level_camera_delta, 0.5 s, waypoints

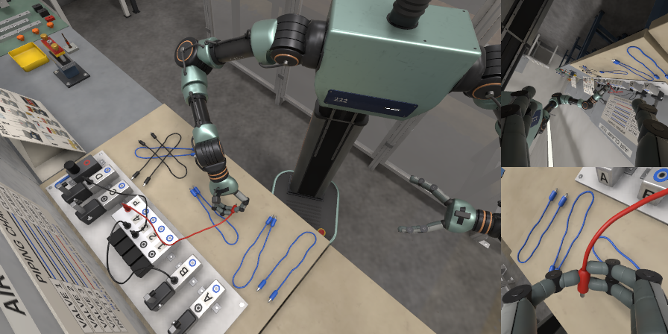R -36 847 326, 28 86 -44, -95 32 2, 6, tips 0 -13 128, 12 10 130, -12 10 131. L 474 718 305, -83 35 43, -30 36 -88, 126, tips 0 75 145, 12 -74 147, -12 -74 147. Base. Camera 1780, 2 86 51, 100 -2 0

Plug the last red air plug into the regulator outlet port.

R462444421443490507494t500518489i500485491m500483490 L500500500500500500500 B500500500
